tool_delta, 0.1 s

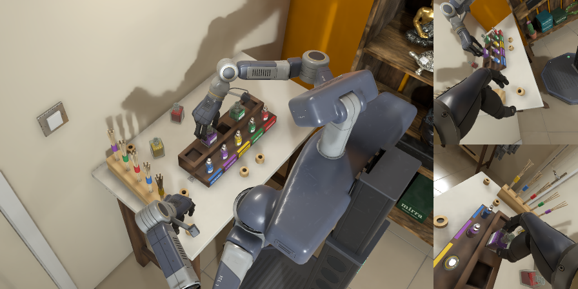R -11 1267 1000, 0 100 0, -64 0 -77, 39, tips 15 18 124, 24 72 126, 6 72 125, -10 43 56, -22 42 50. L -84 1235 635, 0 100 0, -42 -1 -91, 55, tips 15 -12 125, 24 -82 126, 6 -82 125, -10 -40 66, -22 -39 59. Base. Camera 1382, 1 80 60, 100 -1 0

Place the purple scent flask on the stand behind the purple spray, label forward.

R499500510500500500485t502516497i499491498m500492498r500500500l500500500 L500500500500500500501t500500500i500500500m500501500r500500499l500500500 B500500500
